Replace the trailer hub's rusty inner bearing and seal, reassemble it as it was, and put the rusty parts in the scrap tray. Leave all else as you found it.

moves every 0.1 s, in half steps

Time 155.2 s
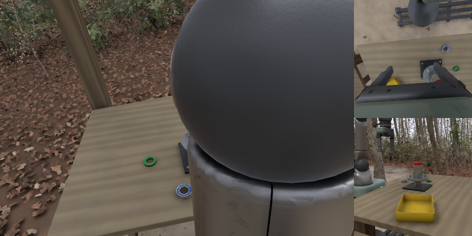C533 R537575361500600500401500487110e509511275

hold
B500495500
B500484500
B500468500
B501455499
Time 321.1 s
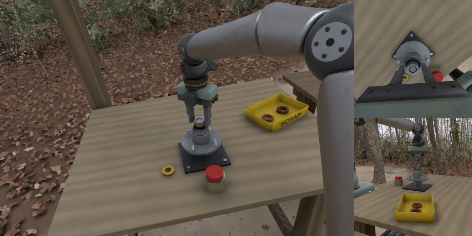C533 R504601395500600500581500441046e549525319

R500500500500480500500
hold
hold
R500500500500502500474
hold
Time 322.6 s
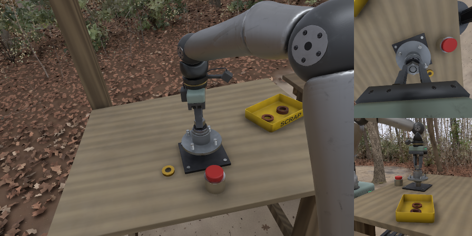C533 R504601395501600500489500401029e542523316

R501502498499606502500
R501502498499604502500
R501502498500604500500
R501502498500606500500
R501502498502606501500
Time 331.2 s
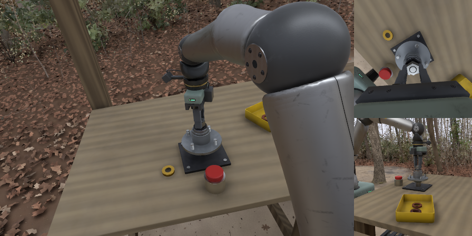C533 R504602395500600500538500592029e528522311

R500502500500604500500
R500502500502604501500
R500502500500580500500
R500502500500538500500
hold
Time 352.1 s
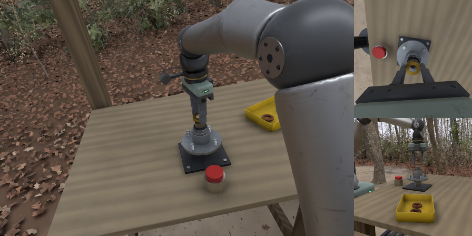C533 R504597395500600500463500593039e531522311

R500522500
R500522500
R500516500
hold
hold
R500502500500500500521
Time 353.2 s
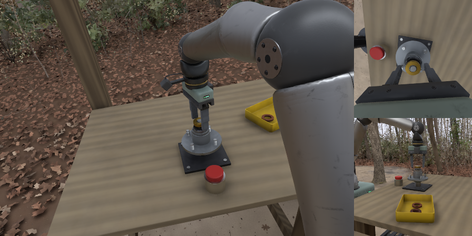C533 R504600395500600500461500592060e531522312

R501474491500480500500
R504472472500476500500
R510478449501476498500
R514488428501478498500
R515504412500476500518
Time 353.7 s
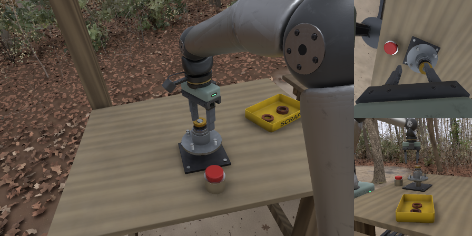C533 R506595382500600500442500581060e534517301

R514518409499476502500
R513536418498476499500
R512554427498476499500
R510564442500478500500
R508570462500478500500
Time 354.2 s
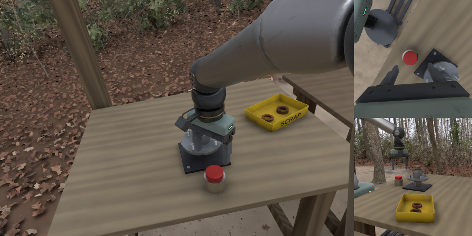C533 R509607363500600501426500568078e538512285

R504562479498478499500
R500540493498480499500
R499518497500486500500
hold
hold
hold
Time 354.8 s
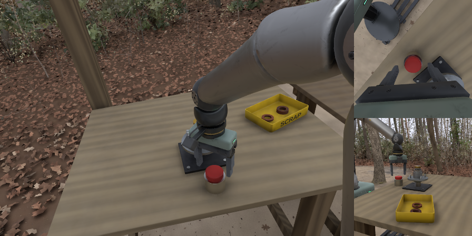C533 R509616361500600500417500556078e538513287

hold
R500518500
R500538500
R502556501
R500562500
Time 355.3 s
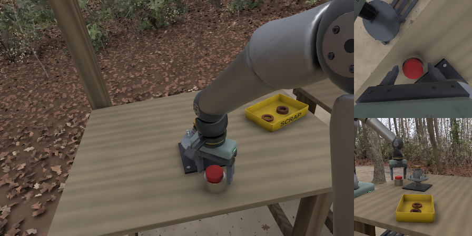C533 R510624361500600500417500556078e537514291

R500550500
R500528500
R500510500
hold
R500500500
hold
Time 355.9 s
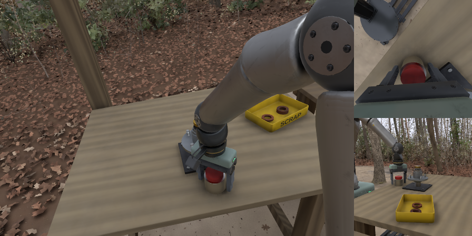C533 R509631361500600500417500556078e536515296

R500500500500500500460
R500500500500500500460
R500500500500500500466
hold
R500496500
R500482500500496500500
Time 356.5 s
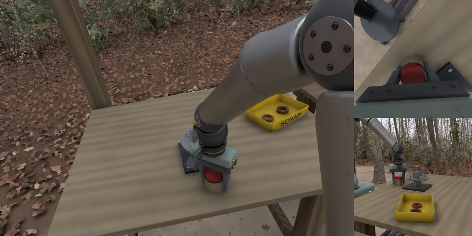C533 R510631361500600500417500556058e536515296

R499462502500492500500
R499436504500486500500
R499414509500482500500
R498404518500478500500
R496406528500478500500
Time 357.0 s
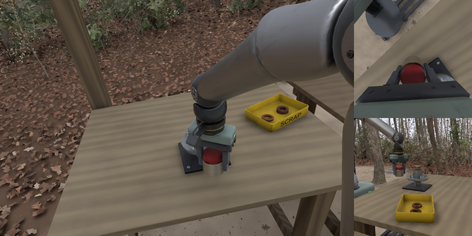C533 R509612363500600500410500543058e538512287

R493414541500478500500
R491422554498478499500
R487438571498478499500
R487456582500478500500
R485476588502478501500
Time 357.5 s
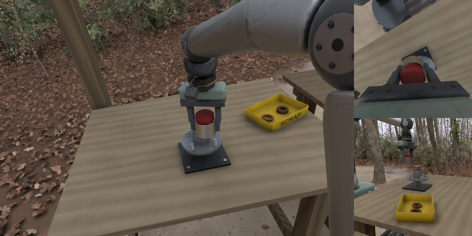C533 R506593379500600500403500523058e536515296

R485492588500478500500
R488504569500480500500
R492508545502482501500
R497504519502488501500
hold
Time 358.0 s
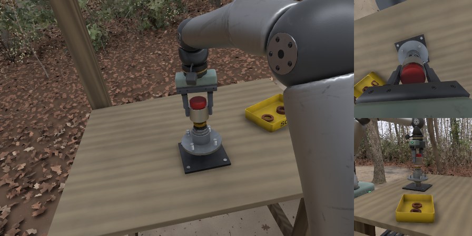C533 R504593395500600500400500506058e534521311

hold
R500500500
hold
hold
R501502498
R501508498
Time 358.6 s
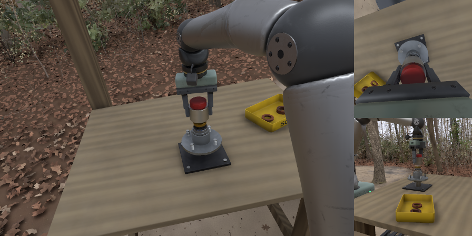C533 R504593395500600500400500506058e534521311

R500524500
R500540500
R500546500
R500544500
R498536499
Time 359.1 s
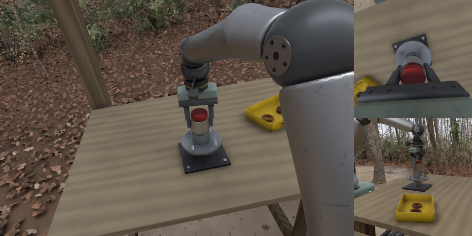C533 R504604395500600500400500506058e534522313

R498526499
R500520500
R500524500
R501526498
R501524498
R501516498
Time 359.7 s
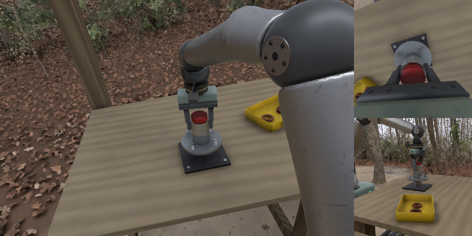C533 R504605395500600500400500506058e533523313

R501506498
R501504498
hold
hold
R501504498500500500520
hold
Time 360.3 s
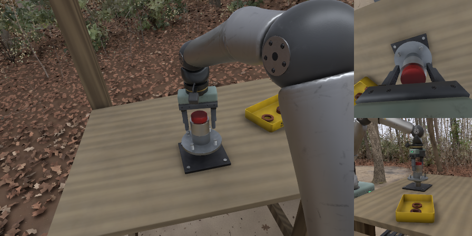C533 R504606395500600500400500506072e533523313

R500502500
hold
R500490500
R500470500
R500440500
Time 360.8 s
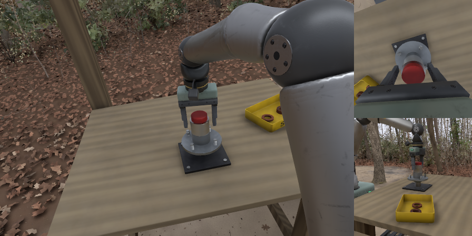C533 R504601395500600500400500506078e534522312

R500412500
R500398500
R500396500
R500408500
R500432500
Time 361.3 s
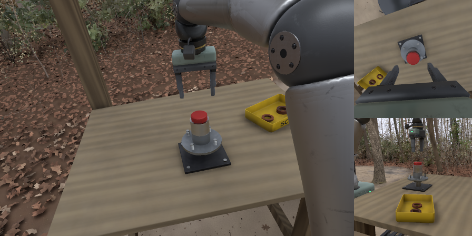C533 R504575395500600501400500506078e534521309

R500462500
R500484500
hold
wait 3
R499502502
hold
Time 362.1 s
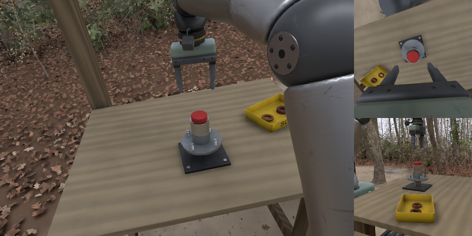C533 R504572395500600500400500506078e534521310

hold
hold
hold
hold
hold
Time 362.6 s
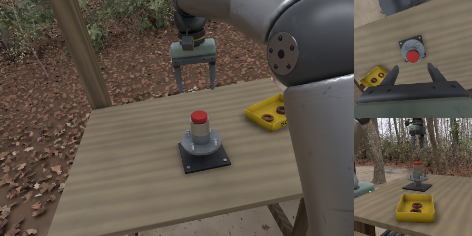C533 R504572395500600500400500506078e534521310

hold
hold
hold
hold
hold
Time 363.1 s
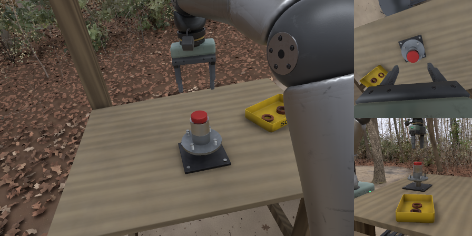C533 R504572395500600500400500506078e534521310

done
